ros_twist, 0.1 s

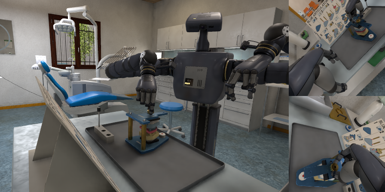R 505 -1 143, 1 1 -100, 79 61 1, 9, tips 11 30 125, 19 62 125, 6 45 70, -10 42 61, -22 41 56. L 390 279 227, 0 0 -100, -87 50 0, 68, tips 15 -5 125, 24 -88 125, 6 -88 126, -10 -40 66, -22 -39 59. Camera 1031 389 330, -76 -61 -20, -63 77 3

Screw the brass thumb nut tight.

right_twist: {linear: {x: 0.000, y: 0.000, z: 0.000}, angular: {x: 0.00, y: 0.00, z: 0.00}}
right_gripper: {position: 0.000}
right_thumb: {thumb_x: 0.000, thumb_y: 0.000, thumb_z: 0.000}
right_index: {index_x: 0.000, index_y: 0.000, index_z: 0.000}
right_middle: {middle_x: 0.000, middle_y: 0.000, middle_z: 0.000}
right_ring: {ring_x: 0.000, ring_y: 0.000, ring_z: 0.000}
right_little: {little_x: 0.000, little_y: 0.000, little_z: 0.000}
left_twist: {linear: {x: 0.000, y: 0.000, z: 0.000}, angular: {x: 0.00, y: 0.00, z: 0.00}}
left_gripper: {position: 0.068}
left_thumb: {thumb_x: 0.000, thumb_y: 0.000, thumb_z: 0.000}
left_index: {index_x: 0.000, index_y: 0.000, index_z: 0.000}
left_middle: {middle_x: 0.000, middle_y: 0.000, middle_z: 0.000}
left_ring: {ring_x: 0.000, ring_y: 0.000, ring_z: 0.000}
left_little: {little_x: 0.000, little_y: 0.000, little_z: 0.000}
